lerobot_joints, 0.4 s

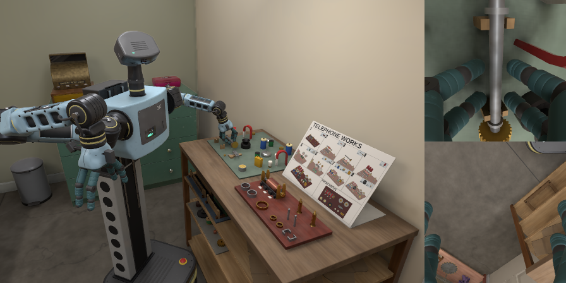R joints 60 125 -39 121 119 -103 -83, 249 -459 312, 0 1 -100, 0 100 1, 112, tips 19 -66 131, 19 66 131, -19 66 131, -19 -66 131. L joints 106 131 -121 124 -123 66 43, 271 550 40, 25 23 -94, 70 63 34, 19, tips 19 18 131, 19 -17 131, -19 -17 131, -19 17 131. Torso joints 693. Base. Camera 755 -939 735, -34 85 -41, 93 37 -1
{"right_j1.pos": 60.5, "right_j2.pos": 125.4, "right_j3.pos": -38.6, "right_j4.pos": 121.2, "right_j5.pos": 119.0, "right_j6.pos": -102.9, "right_j7.pos": -83.3, "right_grip.pos": 100, "right_thumb_x.pos": 18.6, "right_thumb_y.pos": -65.9, "right_thumb_z.pos": 131.1, "right_index_x.pos": 18.6, "right_index_y.pos": 65.7, "right_index_z.pos": 131.2, "right_middle_x.pos": -18.6, "right_middle_y.pos": 65.7, "right_middle_z.pos": 131.2, "right_ring_x.pos": -18.6, "right_ring_y.pos": -65.7, "right_ring_z.pos": 131.2, "left_j1.pos": 105.8, "left_j2.pos": 131.1, "left_j3.pos": -120.5, "left_j4.pos": 124.3, "left_j5.pos": -123.0, "left_j6.pos": 66.1, "left_j7.pos": 43.3, "left_grip.pos": 17, "left_thumb_x.pos": 18.6, "left_thumb_y.pos": 17.9, "left_thumb_z.pos": 130.8, "left_index_x.pos": 18.6, "left_index_y.pos": -17.1, "left_index_z.pos": 131.2, "left_middle_x.pos": -18.6, "left_middle_y.pos": -16.7, "left_middle_z.pos": 131.2, "left_ring_x.pos": -18.6, "left_ring_y.pos": 17.1, "left_ring_z.pos": 131.1, "t1.pos": 693.3, "forward.pos": 0.0, "left.pos": 0.0, "turn_left.pos": 0.0}

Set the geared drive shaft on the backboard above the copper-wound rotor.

{"right_j1.pos": 60.5, "right_j2.pos": 125.4, "right_j3.pos": -38.6, "right_j4.pos": 121.2, "right_j5.pos": 119.0, "right_j6.pos": -102.9, "right_j7.pos": -83.3, "right_grip.pos": 100, "right_thumb_x.pos": 18.6, "right_thumb_y.pos": -65.8, "right_thumb_z.pos": 131.2, "right_index_x.pos": 18.6, "right_index_y.pos": 65.7, "right_index_z.pos": 131.2, "right_middle_x.pos": -18.6, "right_middle_y.pos": 65.7, "right_middle_z.pos": 131.2, "right_ring_x.pos": -18.6, "right_ring_y.pos": -65.7, "right_ring_z.pos": 131.2, "left_j1.pos": 105.8, "left_j2.pos": 131.1, "left_j3.pos": -120.5, "left_j4.pos": 124.3, "left_j5.pos": -123.0, "left_j6.pos": 66.1, "left_j7.pos": 43.2, "left_grip.pos": 5, "left_thumb_x.pos": 18.6, "left_thumb_y.pos": 11.1, "left_thumb_z.pos": 130.8, "left_index_x.pos": 18.6, "left_index_y.pos": -8.9, "left_index_z.pos": 131.3, "left_middle_x.pos": -18.6, "left_middle_y.pos": -10.7, "left_middle_z.pos": 131.1, "left_ring_x.pos": -18.6, "left_ring_y.pos": 11.1, "left_ring_z.pos": 131.1, "t1.pos": 693.3, "forward.pos": 0.0, "left.pos": 0.1, "turn_left.pos": 0.0}
